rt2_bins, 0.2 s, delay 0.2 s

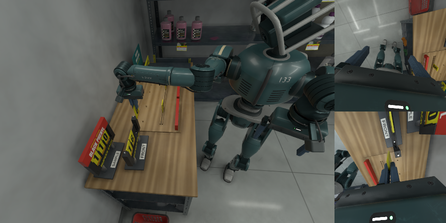R 417 -503 303, -1 0 -100, 44 -90 0, 4. L 409 79 419, 0 0 -100, 0 -100 0, 110. Base. Camera 772 -80 863, -54 -36 -76, -50 87 -5

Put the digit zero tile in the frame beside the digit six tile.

0 136 127 106 128 128 128 255 128 128 128 128 128 128 0 128 128 128
